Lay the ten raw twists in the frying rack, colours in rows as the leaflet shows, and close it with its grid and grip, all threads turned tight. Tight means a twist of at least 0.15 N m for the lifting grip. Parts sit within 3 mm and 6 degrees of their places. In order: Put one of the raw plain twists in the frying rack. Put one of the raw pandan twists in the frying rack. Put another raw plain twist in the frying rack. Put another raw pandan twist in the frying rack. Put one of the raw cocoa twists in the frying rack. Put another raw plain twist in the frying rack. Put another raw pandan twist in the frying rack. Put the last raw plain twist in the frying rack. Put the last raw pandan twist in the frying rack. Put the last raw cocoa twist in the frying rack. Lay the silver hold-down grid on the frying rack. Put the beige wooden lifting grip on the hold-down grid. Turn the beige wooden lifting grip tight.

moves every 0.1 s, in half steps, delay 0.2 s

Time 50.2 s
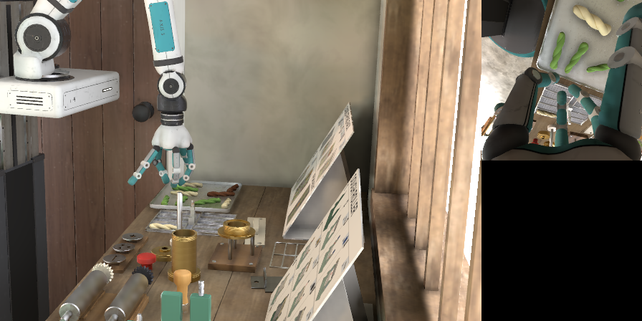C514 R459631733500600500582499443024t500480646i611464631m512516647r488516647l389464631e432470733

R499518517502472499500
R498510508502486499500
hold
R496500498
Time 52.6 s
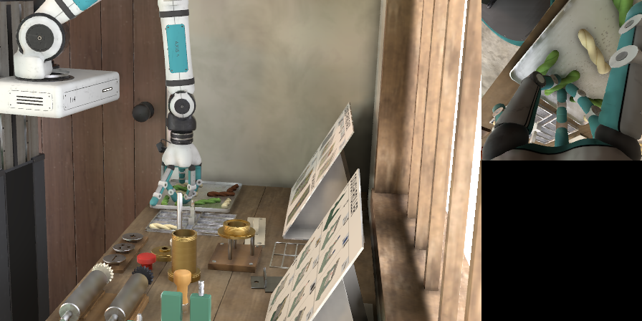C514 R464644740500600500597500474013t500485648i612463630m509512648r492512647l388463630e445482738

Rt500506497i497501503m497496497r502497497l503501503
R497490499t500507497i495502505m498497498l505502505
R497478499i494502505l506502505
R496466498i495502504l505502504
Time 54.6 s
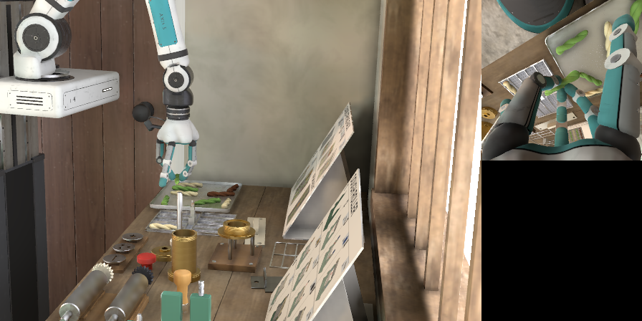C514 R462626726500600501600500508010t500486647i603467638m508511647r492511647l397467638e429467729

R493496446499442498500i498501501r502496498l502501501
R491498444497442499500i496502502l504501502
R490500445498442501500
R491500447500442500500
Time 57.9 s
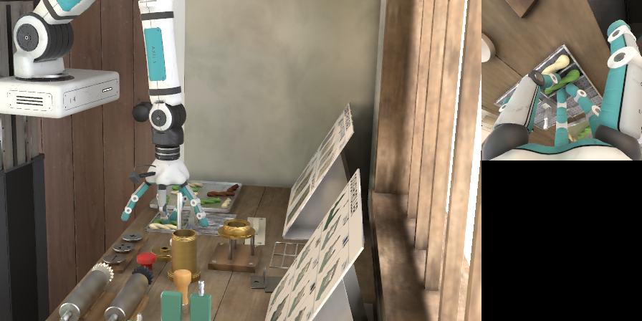C514 R459644694500600500519500598017t500482647i597469640m509513647r491513647l402468640e438482703

Ri509497494l491497494
Ri508497494l493498495
R497492499i506498495l495499496
R497486499
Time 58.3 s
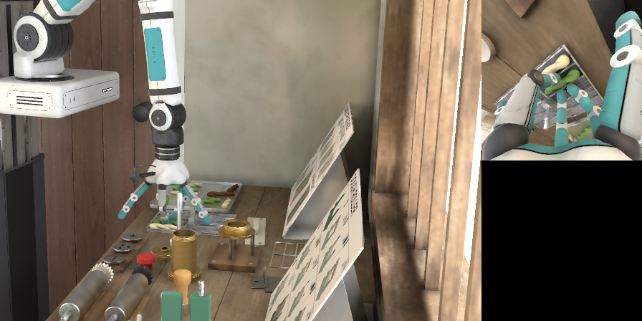C514 R459644694500600500519500598018t500483647i606466635m510514647r490514647l393465634e438482703

hold
Ri502499498l499499498
Ri503499497
Rl497499497
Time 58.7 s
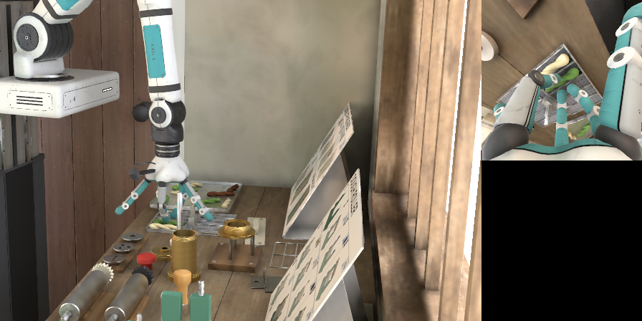C514 R459642694500600500519500598018t500483647i610464631m511514647r490514647l389464631e437480704

R498494501
R499480503l496499496
R500468507500502500500
R500462519500506500500
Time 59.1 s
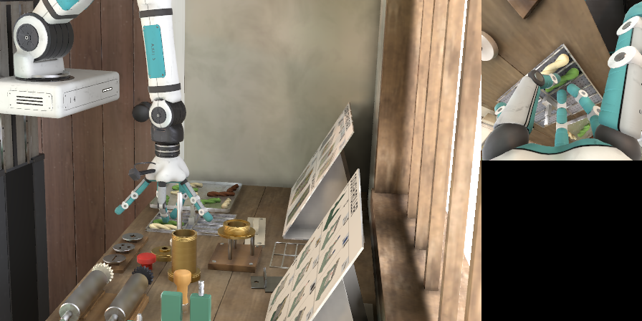C514 R459642694500600500519500598018t500483647i612464630m511514647r490514647l389464631e437480704

R501464528500510500500t500499500m500501500r499501500l498499498
R502470534500526500500t500497500m501502500r498503500
R502478538501542502500l497499497
R502484541501552502500
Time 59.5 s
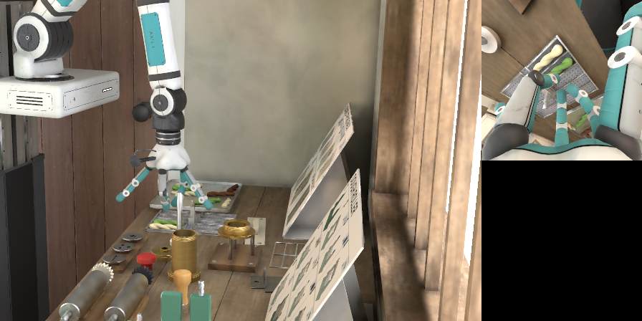C514 R459634698500600500523500597019t500483647i611464631m511514647r490514647l390464631e433474709

R502486541500558500500m501501500
R503490543502562499500
R503494543503562501500
R503494543503562501500
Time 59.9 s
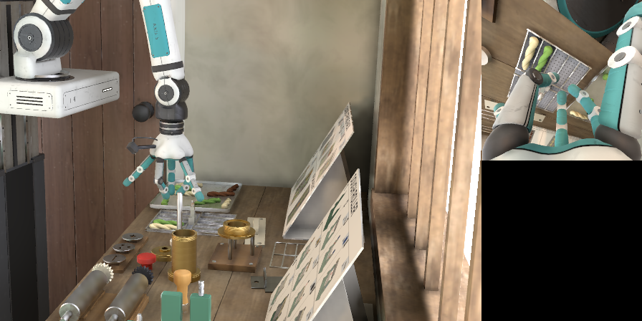C514 R460631707500600500557500582024t500480647i611464631m512516647r488517647l389464631e431471716

R503496543500562500500
R501498544500560500500
R502498546502560499500
R503498543502562499500
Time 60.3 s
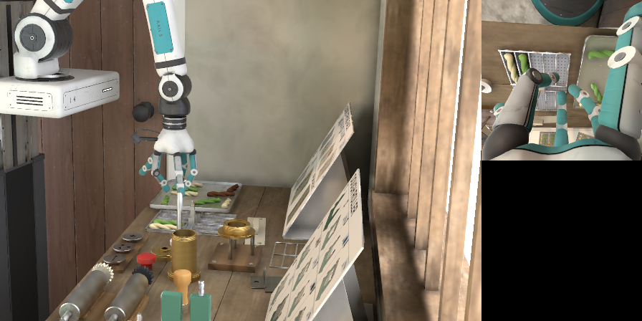C514 R461630717499600500589500546024t500480647i611464631m512516647r488517647l389464631e431470722

R503498543503562501500
R501498544503562501500
R501498544502560499500
R503498543502560499500
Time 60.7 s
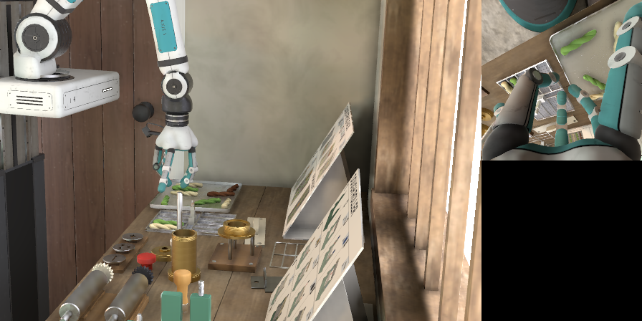C514 R462630727500600501600500501024t500480647i611464631m512516647r488517647l389464631e432470728

R503498543502562499500
R503498543502562499500
R501498544502560499500
R501498544502560499500
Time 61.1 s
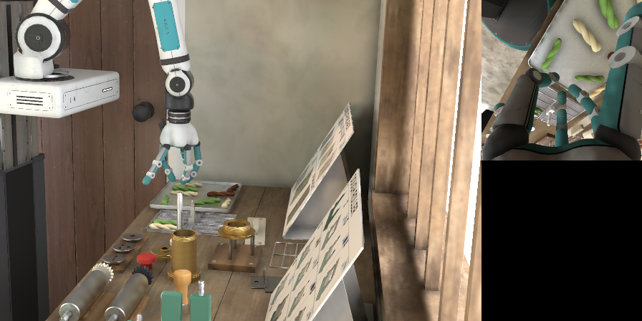C514 R463630737501600501589500455024t500480647i611464631m512516647r488517647l389464631e432470735

R503500543502562499500
R503502543502562499500
R501502544502560499500
R501502544502560499500
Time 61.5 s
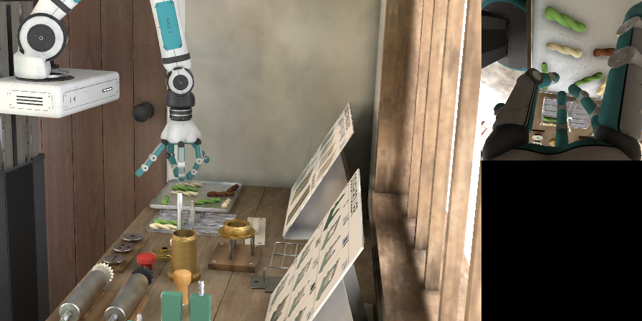C514 R464630747502600501559500419024t500480647i611464631m512516647r488517647l389464631e432470741

R502506541502562499500
R502510538500560500500
R500514535500554500500
R500518526502542499500
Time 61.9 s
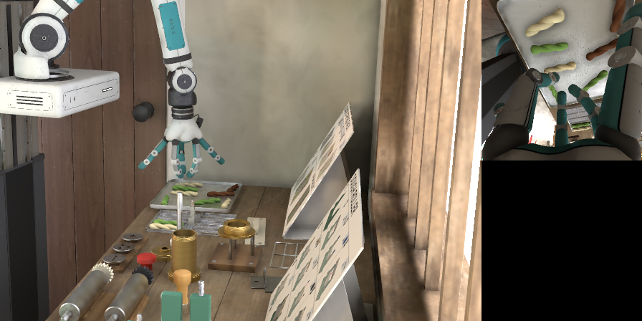C514 R465631757503600501516500401024t500480647i611464631m512516647r488517647l389464631e432471748

R499518514502530499500
R499510506500518500500
hold
hold
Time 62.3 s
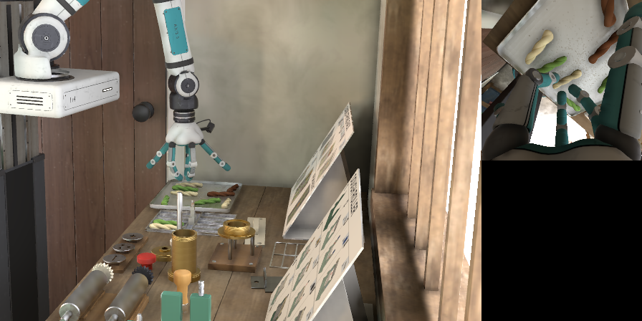C514 R465635763503600500483500402024t500480647i611464631m512516647r488517647l389464631e435475753

hold
hold
R497512483501498502500
R496528470501498506500
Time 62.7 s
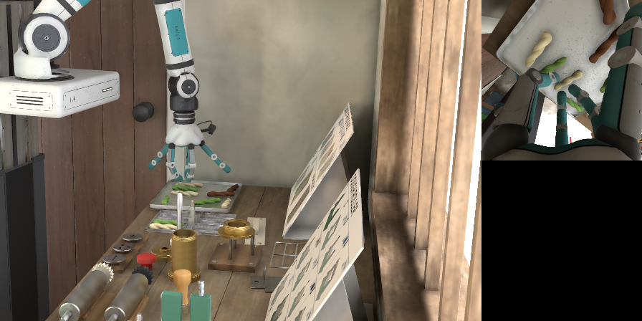C514 R465635763503600499480500402024t500480647i611464631m512516647r488517647l389464631e435475753

R497532472
R497528483
R495522491
R496516498
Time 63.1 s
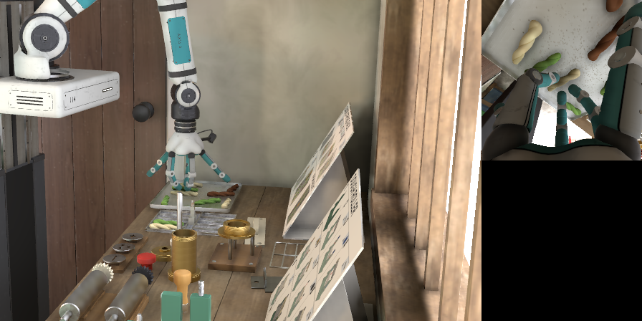C514 R465641758500600500481500402024t500480647i611464631m512516647r488517647l389464631e440479751

R497508499
hold
hold
Rt500503500m499498500r501498500l498499498
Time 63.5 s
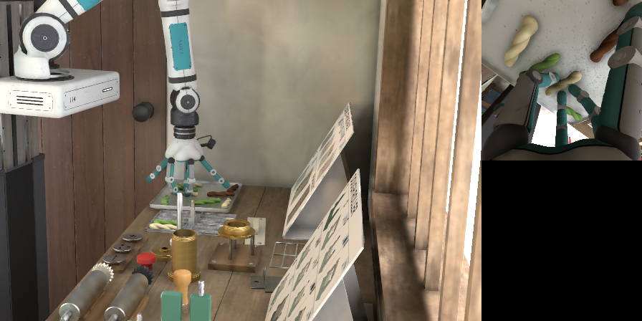C514 R465645758500600500481500402024t500480647i611464631m512516647r488517647l389464631e443482751

Rt500506500m497496500r503496500
Rm497496500r503496500
Rt500506500m496495500r503495500l499500499
Rt500506500m496495500r503495500
Rt500501499m500499499r502497499
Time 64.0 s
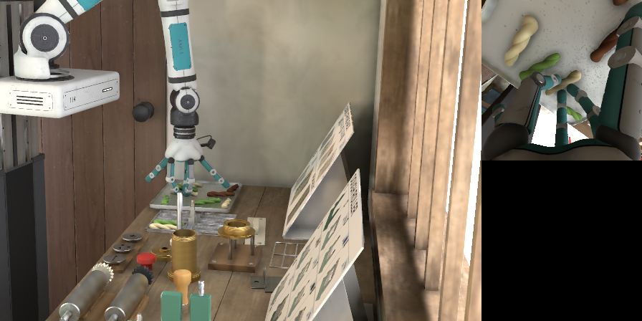C514 R465644758500600500481500402016t500485647i611464631m510513647r490513647l387463629e443482751

Rt500505497i500500499m498496497r502497498l501500500
Rt500506496i498501502m497495496r503496497l503501502
R499498498t500507496i496501503l504501503
R499488498i497501503m497496498l502501502
